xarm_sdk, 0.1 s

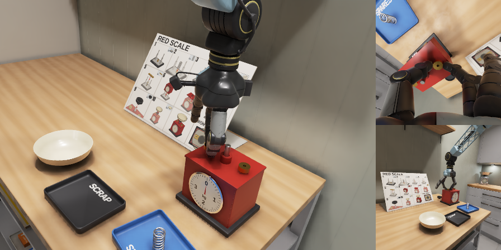R 643 -428 155, -1 0 -100, 93 37 0, 23, tips 0 -26 175, 30 109 169, 0 20 178, -30 109 168. Camera 72 -541 514, 84 25 -49, 34 -94 9
arm.set_servo_cartesian([642.9, -427.7, 155.3, -179.8, -0.3, 111.8])
arm.set_gripper_position(127)
arm.move_thumb(0.0, -25.6, 175.4)
arm.move_index(30.3, 109.2, 168.9)
arm.move_middle(0.0, 20.4, 177.5)
arm.move_ring(-30.3, 108.8, 168.3)

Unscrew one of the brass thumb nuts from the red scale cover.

arm.set_servo_cartesian([643.0, -427.6, 155.2, -179.8, -0.4, 104.8])
arm.set_gripper_position(138)
arm.move_thumb(0.0, -27.1, 175.4)
arm.move_index(30.3, 109.6, 168.7)
arm.move_middle(0.0, 20.7, 177.5)
arm.move_ring(-30.3, 108.6, 168.2)
